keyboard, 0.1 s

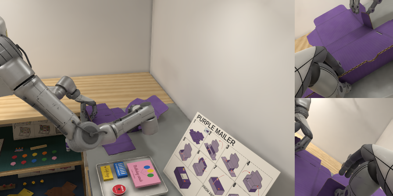R -56 739 1317, -23 75 63, -24 -67 71, 32, tips 15 26 133, 24 72 134, 6 76 134, -11 75 131. L -295 795 1398, 7 98 -16, -93 1 -36, 0, tips 17 -42 133, 22 -55 133, 5 -55 132, -12 -55 130. Base. Camera 817, 1 43 91, 100 -3 0

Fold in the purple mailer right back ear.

R> a4 f3 w8 x26 thumb -1 -6 2 index -1 4 1 middle 0 2 0
